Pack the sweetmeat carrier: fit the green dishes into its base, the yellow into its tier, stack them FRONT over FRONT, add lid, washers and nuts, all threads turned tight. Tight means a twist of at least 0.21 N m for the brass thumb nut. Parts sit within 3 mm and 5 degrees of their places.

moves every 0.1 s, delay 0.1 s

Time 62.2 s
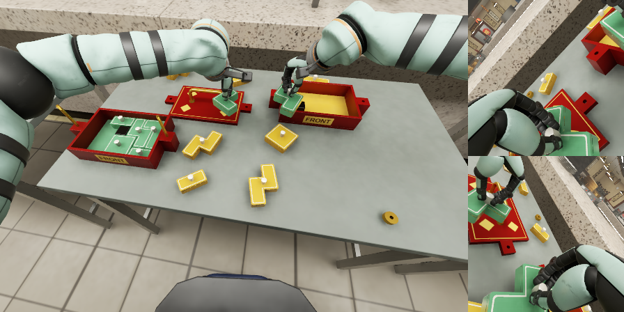C557 R539581363500600500466500594007t513530605i520548605m505550605e601527290 L495587367500600500487500401006t513471605i521453606m505451605e427535306

B508500578
B507500576
B507500573
B507499569
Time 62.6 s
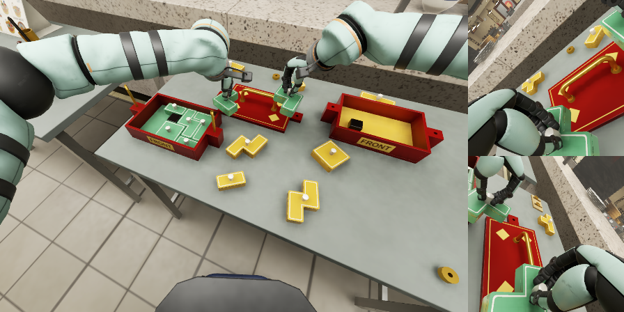C557 R539581363500600500466500594007t513530605i520548605m505550605e601527289 L495587367500600500487500401006t513471605i521453606m505451605e427535306

B507499564
B506500559
B505500554
B504499548
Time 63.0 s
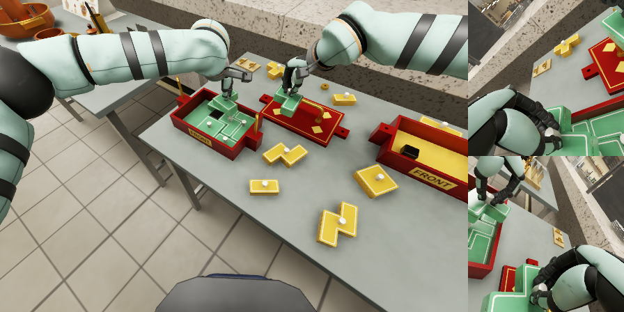C557 R539581363500600500466500594007t513530605i520548605m505550605e601527290 L495587367500600500487500401006t513471605i521453606m505451605e427535306

B504499541
B504500534
B503500527
L499498499500499500500 B502500519
